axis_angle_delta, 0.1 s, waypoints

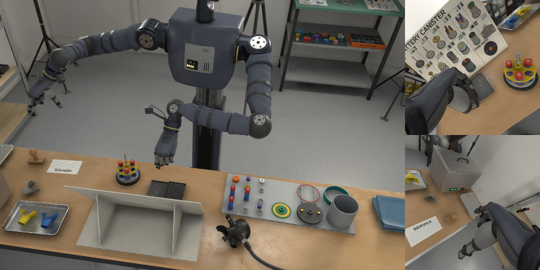R 440 -540 234, 0 0 -100, 65 -76 0, 72, tips 15 -12 123, 16 106 124, 6 44 74, -10 40 66, -22 39 60. L 470 -48 108, 1 -8 -100, -100 0 -1, 15, tips 15 -26 124, 15 -68 125, 7 -44 74, -10 -40 66, -21 -39 60. Base. Camera 1375 335 1112, -73 -18 -66, -26 96 3

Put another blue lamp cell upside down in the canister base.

right position: 0.0 -0.1 0.0; rotation: -0.97 0.09 -0.24 0.1; gripper: 7.1; thumb: 0.0 0.0 0.0; index: 0.1 0.0 0.0; middle: 0.0 0.0 0.2; ring: 0.0 0.0 0.1; little: 0.1 -0.1 0.1
left position: 0.1 7.3 0.0; rotation: 0.99 0.13 0.00 1.8; gripper: 1.5; thumb: 0.0 0.0 0.0; index: 0.0 0.0 0.0; middle: 0.0 0.0 0.0; ring: 0.0 0.1 -0.1; little: 0.0 0.0 0.0
base: 0.0 0.0 0.0
